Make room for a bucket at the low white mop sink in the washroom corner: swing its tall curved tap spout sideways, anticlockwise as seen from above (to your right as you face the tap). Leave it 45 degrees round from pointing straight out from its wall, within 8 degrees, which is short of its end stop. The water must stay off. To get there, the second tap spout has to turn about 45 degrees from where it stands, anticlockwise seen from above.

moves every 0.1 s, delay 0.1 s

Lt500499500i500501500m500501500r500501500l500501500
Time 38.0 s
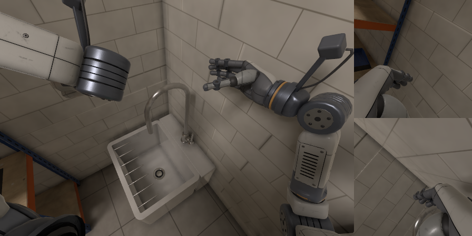C551 R521555329404516525526510596096t515488623i521606624m504606625r487607622l472604602e569603257 L444553334489550586599497514096t515512623i521394624m504394625r487393622l472396602e420500280

L494499502497500499500t500489501i500512501m500512500r500512500l500509505
L483498506493500497500t500488501i500514501r500512500l500508504
L473499509489501494500t500486501i500513500m500512500r500512500
L468502510486503492500t500498500i500501500m500501500r500507500l501506502
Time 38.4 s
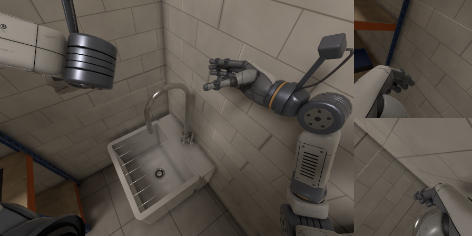C551 R521555329404516525526510596096t515488623i521606624m504606625r487607622l472604602e569603256 L437553336492558581599494514077t515499624i521409625m504406625r487406622l472406607e411504274

L468506510486506492500t500488501i500505501m500504500r500507500l500505502
L472510508487508492500t500495500i500504500m500505500
L476515507487510491500t500497500i500504500m500505500
L481517507489512491500t500500499i500499500m500501500
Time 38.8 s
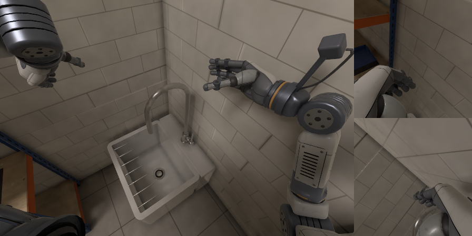C551 R521555329404516525526510596096t515488623i521606624m504606625r487607622l472604602e569603256 L425558340509573567598483505065t515492625i521413626m504411625r488412622l472411609e396521265

L486520507491514492500t501484499i500507500m500505500e483553495
L491521506492515493500t500499500i500500499m500501500e488559500
Re500500500 L496522506493515493500t500504500i500500499m500501500e496563506
L501523507494516493500i500497500e502558507
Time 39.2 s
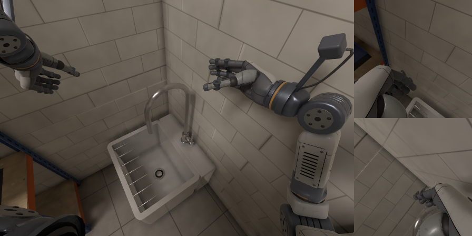C551 R521555329404516525526510596096t515488623i521606624m504606625r487607622l472604602e569603256 L422566342532578553595471486060t515489625i521414625m504413625r488412622l472411609e390547265

L503524507495516494500e505546504
L507522508497517494500e506533502
L511521508498517495500
L514521508499518495500
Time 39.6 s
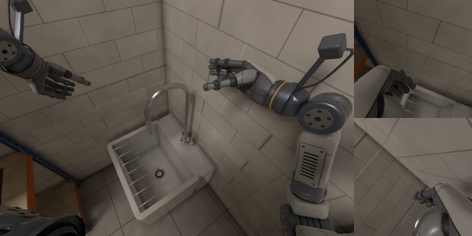C551 R521555329404516525526510596096t515488623i521606624m504606625r487607622l472604602e569603257 L425576345551577538585461465064t515493624i521414625m504413625r488412622l472411609e392562266

L517520508500518495500
L519518508501517495500
L521516508502517496500
L524515508503518496500
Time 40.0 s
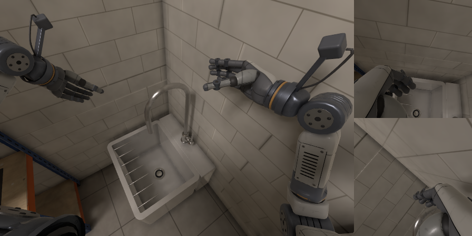C551 R521555329404516525526510596096t515488623i521606624m504606625r487607622l472604602e569603257 L434584348564573523570456444064t515493624i521414625m504413625r488412622l472411609e394567266

L526514509503518496500
L528512508504518496500
L529510508505517497500
L530509507505517497500
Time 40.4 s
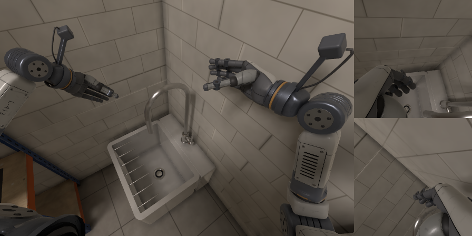C551 R521555329404516525526510596096t515488623i521606624m504606625r487607622l472604602e569603257 L446590351572569508549457425064t515493624i521414625m504413625r488412622l472411609e397572270

L532507507506517497500
L533506506506516498500
L530504505506515498500
L524502504505512498500
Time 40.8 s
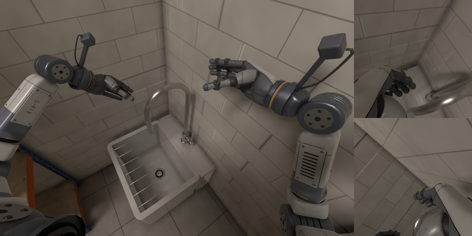C551 R521555329404516525526510596096t515488623i521606624m504606625r487607622l472604602e569603257 L461592353575566495527462411064t515493624i521414625m504413625r488412622l472411609e403577276

L516501502503507499500
L507501501502503500500
hold
L499500500
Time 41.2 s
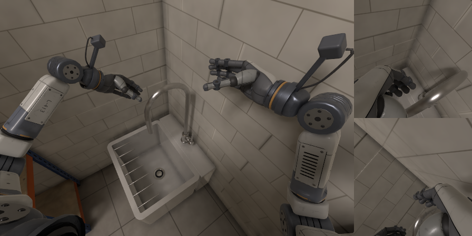C551 R521555329404516525526510596096t515488623i521606624m504606625r487607622l472604602e569603257 L465593354575566492520465408064t515493624i521414625m504413625r488412622l472411609e405579278

hold
hold
L506506504t500495500i500505500m500505500r500505500l500505500
L512513508l500509500
L518519508t500495500i500505500m500505500r500505500l500503500e515514507
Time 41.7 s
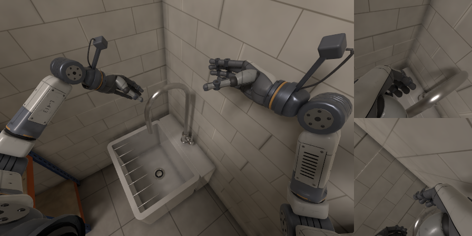C551 R521555329404516525526510596096t515488623i521606624m504606625r487607622l472604602e569603257 L467596355575566492520465409057t515489624i521417626m504417625r488416622l473417610e407580280

L520520506t500496500i500505500m500505500r500505500l500503500
L520519503t500496500m500505500r500505500l500502500
L517515501t499500500i500501500m500501500
L512511500t500492499i500504499m500502499
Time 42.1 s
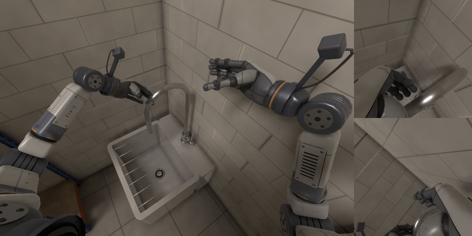C551 R521555329404516525526510596096t515488623i521606624m504606625r487607622l472604602e569603256 L476604357575566492520465409049t515486624i521422625m504421625r488422622l473420610e412586281

L508507500t500498500i500501500m500501500
L504504500t500493500i500504500m500503500
Lt500502500i500499500m500500501
Li500499500
